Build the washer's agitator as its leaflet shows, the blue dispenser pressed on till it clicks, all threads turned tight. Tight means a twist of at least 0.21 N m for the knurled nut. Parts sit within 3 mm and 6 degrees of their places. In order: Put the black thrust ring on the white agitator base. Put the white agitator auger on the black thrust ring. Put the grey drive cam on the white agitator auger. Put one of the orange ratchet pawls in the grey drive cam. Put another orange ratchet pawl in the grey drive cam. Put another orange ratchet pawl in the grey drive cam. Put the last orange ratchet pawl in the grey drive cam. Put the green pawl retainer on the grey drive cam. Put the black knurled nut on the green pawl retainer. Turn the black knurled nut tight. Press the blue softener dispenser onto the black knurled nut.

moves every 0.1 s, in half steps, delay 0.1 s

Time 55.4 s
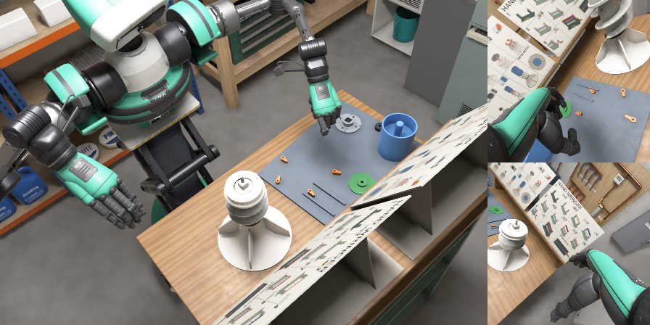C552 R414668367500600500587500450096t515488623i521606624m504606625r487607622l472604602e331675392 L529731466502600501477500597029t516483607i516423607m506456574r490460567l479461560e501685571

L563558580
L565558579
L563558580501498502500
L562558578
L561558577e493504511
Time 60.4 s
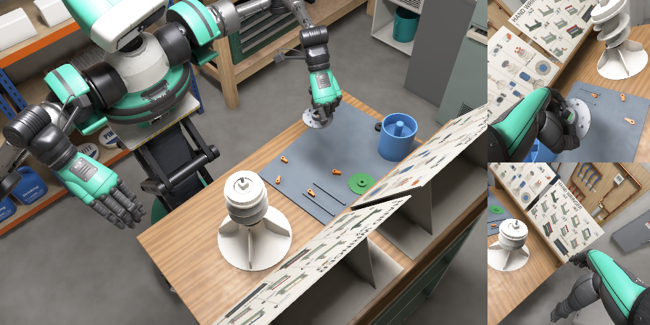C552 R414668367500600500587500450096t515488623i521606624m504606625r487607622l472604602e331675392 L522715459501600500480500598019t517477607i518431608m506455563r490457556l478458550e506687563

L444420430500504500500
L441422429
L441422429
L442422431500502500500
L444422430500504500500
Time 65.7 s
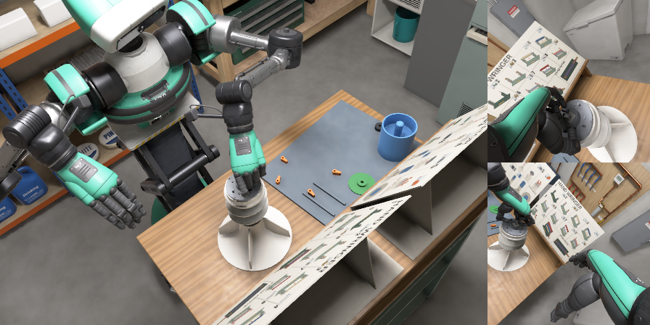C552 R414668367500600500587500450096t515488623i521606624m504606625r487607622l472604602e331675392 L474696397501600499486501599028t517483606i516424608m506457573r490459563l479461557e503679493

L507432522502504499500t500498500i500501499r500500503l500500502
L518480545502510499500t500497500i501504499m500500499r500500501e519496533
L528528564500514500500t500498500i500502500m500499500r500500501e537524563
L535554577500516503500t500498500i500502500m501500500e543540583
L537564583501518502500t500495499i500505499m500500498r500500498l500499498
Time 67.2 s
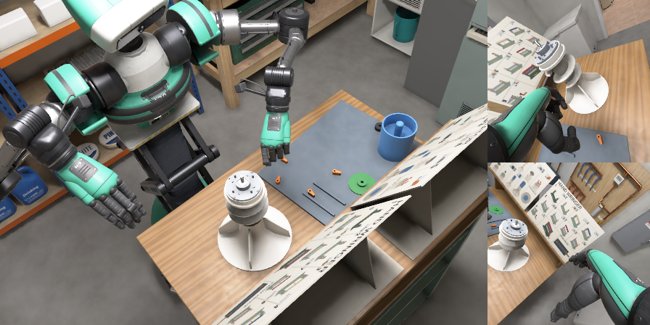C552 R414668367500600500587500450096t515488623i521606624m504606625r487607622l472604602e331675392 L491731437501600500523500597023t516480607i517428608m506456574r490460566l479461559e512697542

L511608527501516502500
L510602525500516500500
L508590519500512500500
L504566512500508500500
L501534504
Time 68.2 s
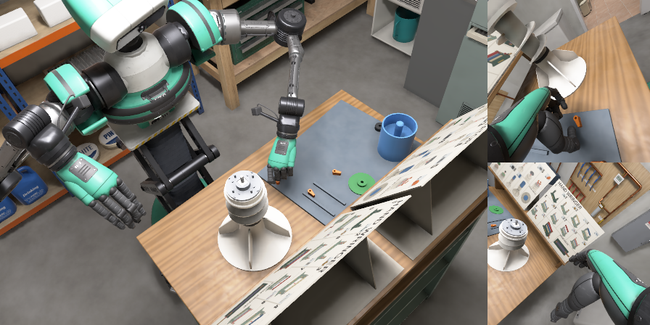C552 R414668367500600500587500450096t515488623i521606624m504606625r487607622l472604602e331675392 L493758443500600500536500593023t516480607i517427608m506456574r490460566l479461559e509703547

hold
L500522500499498498500
L501546502498496497500
L500554503
L501542502t500497500i500503500
L500526500t500495500i500505500
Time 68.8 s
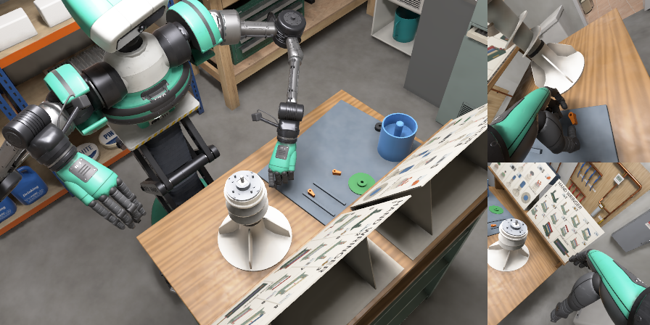C552 R414668367500600500587500450096t515488623i521606624m504606625r487607622l472604602e331675392 L494766443502600499535500594023t516479607i517428608m506456574r490460566l479461559e509706547

Lt501495500
Li501505500
Li501505500
Lt500498500i500505500
L500500500t500501499i500501499
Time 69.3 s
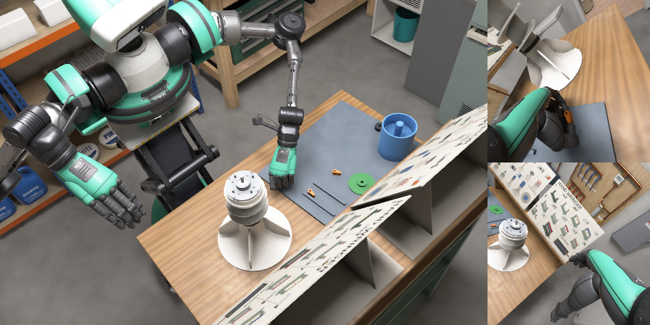C552 R414668367500600500587500450096t515488623i521606624m504606625r487607622l472604602e331675392 L494769443502600499535500594014t517474607i518435608m506456574r490460566l479461559e508707547

Lt500499498i500502498m500500499r500500499
Lt500496498i501504498m500500497r500500497l500500498
Lt500494498i501506498
Lm500500497r500500497l501500497
Lt501494499i501507498m500500497r500500497
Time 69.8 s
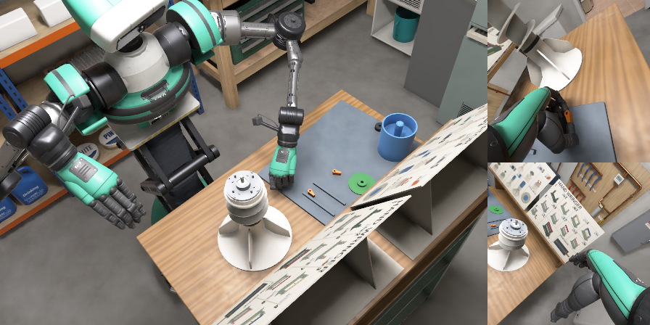C552 R414668367500600500587500450096t515488623i521606624m504606625r487607622l472604602e331675392 L494769443502600499535500594012t517473606i518436607m506456572r490460563l479461557e508707547

Lt501494498m500500497r500500497l501500498
Li501508497m500500497r500500497l500500498
Lm500500497r500500497l500500498
L500494500
L500468500m500500497r500499498l500499498
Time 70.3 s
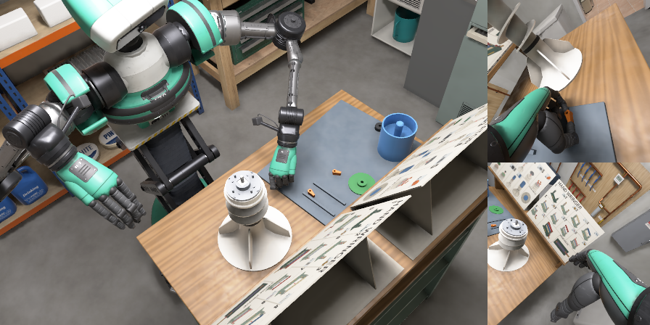C552 R414668367500600500587500450096t515488623i521606624m504606625r487607622l472604602e331675392 L494769443502600499535500594011t518472606i518436608m506456567r490460559l479461554e508707547

L500438500e507474505
L500418500
L500416500500498500500m500499498r499499499l500499499
L497414492501492502500
L494410482501482502500
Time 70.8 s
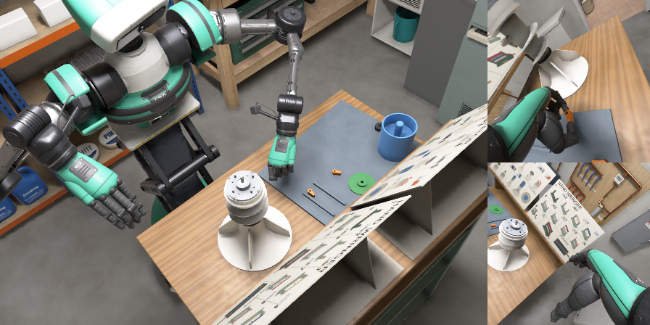C552 R414668367500600500587500450096t515488623i521606624m504606625r487607622l472604602e331675392 L493753443502600499534500594011t518472607i518436608m506456564r490459557l479459552e510701548

L488404469501470502500t500495498r500499499l500499499
L484398457500460500500
L480396452500452500500
L479396451500450500500e511474427
L479396451500450500500
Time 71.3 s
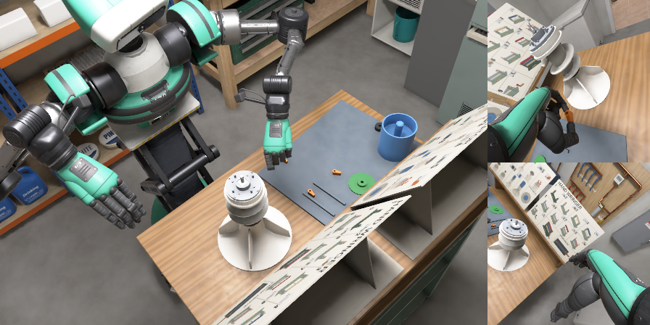C552 R414668367500600500587500450096t515488623i521606624m504606625r487607622l472604602e331675392 L490728434501600500503500600011t518472607i518436608m506455563r490458556l478458551e513696536

L479398448500452500500
L478404443500452500500
L475412436500452500500
L470420427500450500500
L468430421502452499500
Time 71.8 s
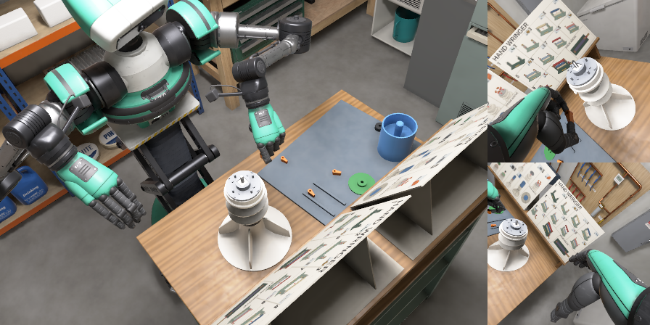C552 R414668367500600500587500450096t515488623i521606624m504606625r487607622l472604602e331675392 L484704420500600500462500593011t518472607i518436608m506455563r490458556l478458551e510687510

L469444422502454499500e454444391
L472464433499460498500
L484498457499476498500
L494528482
L502532499500498500500
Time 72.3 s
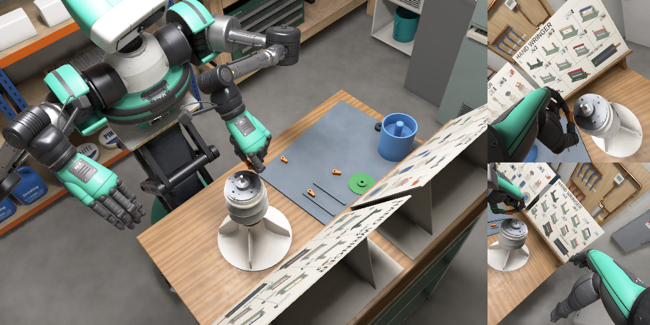C552 R414668367500600500587500450096t515488623i521606624m504606625r487607622l472604602e331675392 L478696404500600500435500576011t518472607i518436608m506455563r490458556l478458551e502680492

L501518502
hold
hold
hold
hold
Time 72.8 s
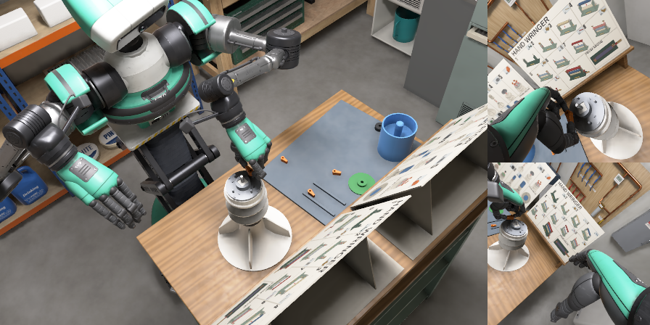C552 R414668367500600500587500450096t515488623i521606624m504606625r487607622l472604602e331675392 L478699404500600500435500576011t518472607i518436608m506455563r490458556l478458551e502681492

L501500502
hold
hold
hold
L501500502500496497500
L504502505499488493500
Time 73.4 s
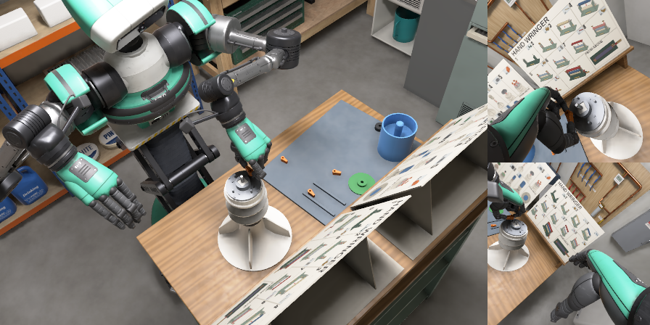C552 R414668367500600500587500450096t515488623i521606624m504606625r487607622l472604602e331675392 L478700404500600500435500576011t518472607i518436608m506455563r490458556l478458551e502681492

L504502505499486493500
L501504502501492494500
L500504500
L500506500
L501506502
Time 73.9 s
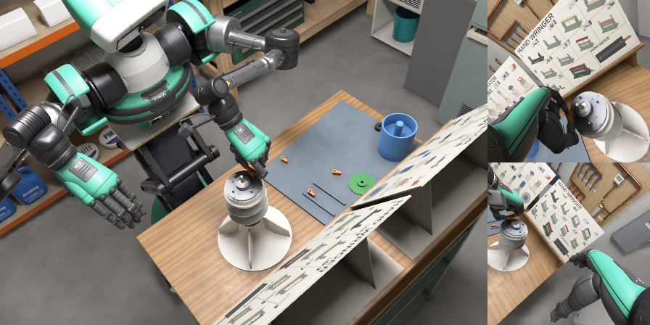C552 R414668367500600500587500450096t515488623i521606624m504606625r487607622l472604602e331675392 L479701405505600500430503572011t518472607i518436608m506455563r490458556l478458551e502680492

L501506502
L498506501
L498510501
L498512501
L500510500
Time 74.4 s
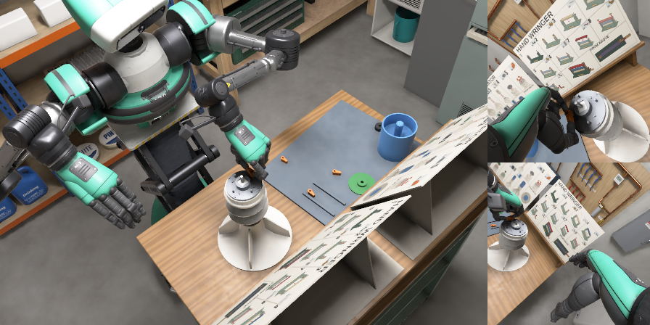C552 R414668367500600500587500450096t515488623i521606624m504606625r487607622l472604602e331675392 L479703405505600500430503572011t518472607i518436608m506455563r490458556l478458551e502682492

L500508500
hold
hold
hold
L500500500t500497499i501504498
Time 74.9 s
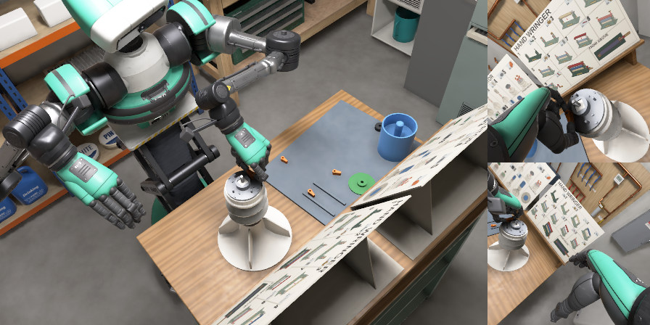C552 R414668367500600500587500450096t515488623i521606624m504606625r487607622l472604602e331675392 L479704405505600500430503572011t518472607i518436608m506455563r490458556l478458551e502682492

Lt500499500i500501500
L500502500t500501500i500499500
Lt500502500i500498500
Lt500503500
Lt500504500i500498499
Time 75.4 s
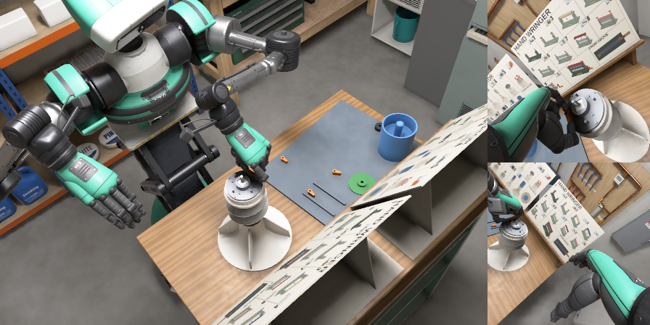C552 R414668367500600500587500450096t515488623i521606624m504606625r487607622l472604602e331675392 L479704405505600500430503572015t518474607i517434608m506455563r490458556l478458551e502682492

Lt499505500i499495500m500501504r500500503l501502502
Lt499502500m500502507r500501504l500501503
Lm500502507r500503505l501502506
L501478504501500502500t500501500i500497500m500500506r500501505l500501504
L502442506502504503500m500499504r500500504
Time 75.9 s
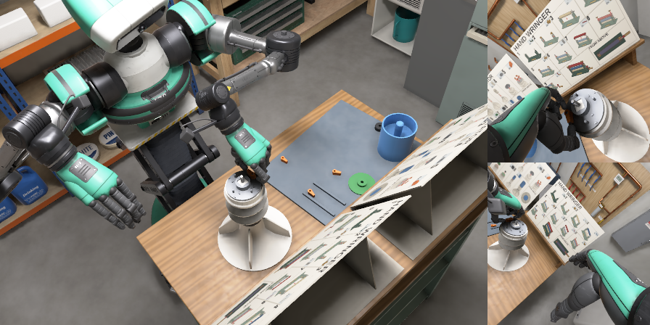C552 R414668367500600500587500450096t515488623i521606624m504606625r487607622l472604602e331675392 L479703405504600501430502572020t517478607i517428608m506457571r490460562l479460556e502682492

L508430519502520503500m500499503r500499503l500500502
L514452540502544503500r500500502e528490552
L520486558501564502500m500500501r500500502l500500502e544516585
L523504564500572503500e543532593
L522520559500574503500e536540594
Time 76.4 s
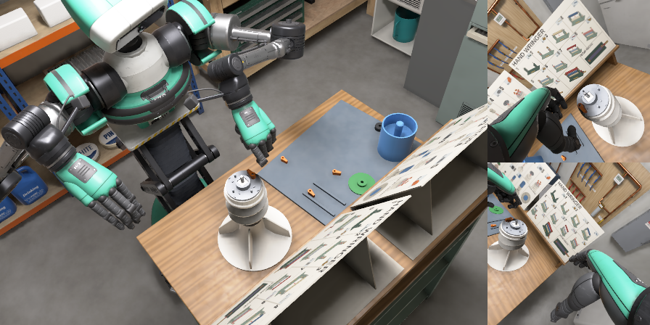C552 R414668367500600500587500450096t515488623i521606624m504606625r487607622l472604602e331675392 L482694415503600501462500593023t517479607i517427608m506456574r490460566l478460559e509682505

L518532555500574503500
L515544547500574503500
L513552546500574503500l501501501
L514558543501574502500
L514560543501574502500
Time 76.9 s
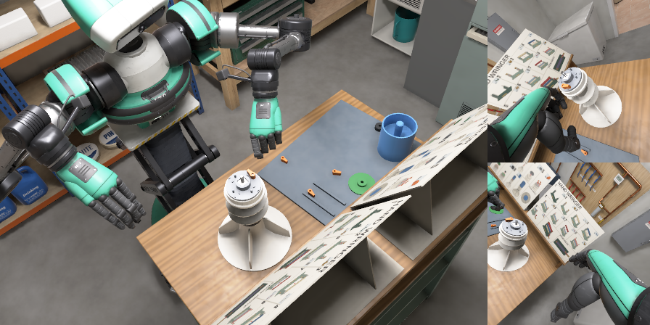C552 R414668367500600500587500450096t515488623i521606624m504606625r487607622l472604602e331675392 L486705427503600499524500597023t517479607i517427608m506456574r490459566l479461560e513692523

L514560543500574503500
L514560543500574503500
L514558543501574502500
L514560540501574502500
L514558540501574502500e496518495
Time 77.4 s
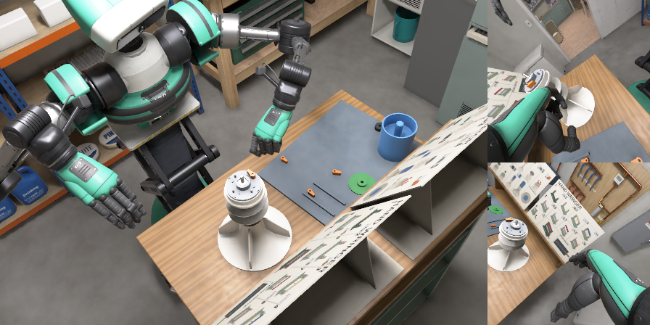C552 R414668367500600500587500450096t515488623i521606624m504606625r487607622l472604602e331675392 L490720437502600498577500564023t517479607i517427608m506456574r490460566l479461560e512700529

L512558541501574502500
L514558543502574499500
L512560541502574499500
L512560541502572499500
L512558541502572499500
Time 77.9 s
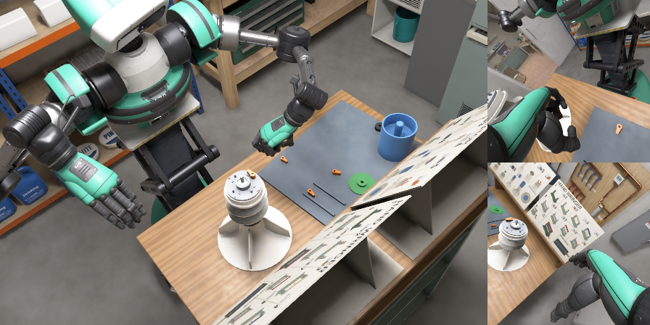C552 R414668367500600500587500450096t515488623i521606624m504606625r487607622l472604602e331675392 L493735447501600498600500506023t517479607i517427608m506456574r490460566l479461560e511705526

L512558541502574499500e498502484
L512558541502574499500e503482485
L515558542502574499500e507468489
L515558542502574499500e507466489
L511556537502566499500e505472491
